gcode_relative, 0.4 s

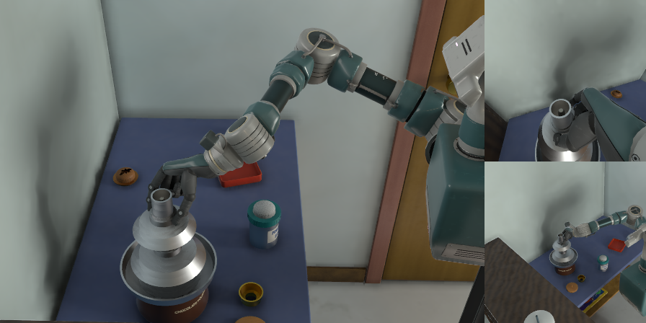R 623 149 265, 27 58 -77, 90 -43 0, 32, tips 14 15 124, 15 78 125, 7 45 63, -10 42 56, -22 41 51. Base. Camera 322 929 1051, 14 -77 -63, -98 -19 0

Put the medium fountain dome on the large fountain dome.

G91 G1 X-0.2 Y-0.2 Z-9.8 A0.0 B0.0 C0.0 S16.0
